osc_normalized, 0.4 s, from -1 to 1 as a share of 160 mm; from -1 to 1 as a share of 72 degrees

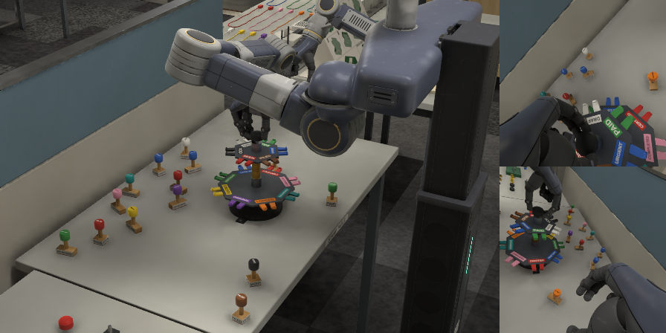R 405 -369 225, -20 17 -97, 65 76 0, 42, tips 15 18 124, 23 76 126, 6 75 126, -10 40 66, -21 39 60. L 384 -69 210, -22 5 -97, -95 19 23, 28, tips 15 -25 124, 24 -68 126, 6 -68 125, -10 -40 61, -21 -40 55. Base. Camera -366 1414 1005, 41 -78 -47, -89 -46 1

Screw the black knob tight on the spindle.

[0.000, 0.000, 0.000, 0.000, 0.000, 0.000, 0.11, 0.000, 0.000, 0.000, 0.000, 0.000, 0.000, 0.000, 0.000, 0.000, 0.000, 0.000, 0.000, 0.000, 0.000, 0.000, -0.004, -0.008, 0.002, -0.005, 0.004, -0.628, 0.74, 0.000, 0.000, 0.000, -0.001, -0.001, -0.001, 0.000, 0.000, 0.000, 0.001, -0.002, -0.018, -0.005, -0.007, -0.017, 0.000, 0.000, 0.000]
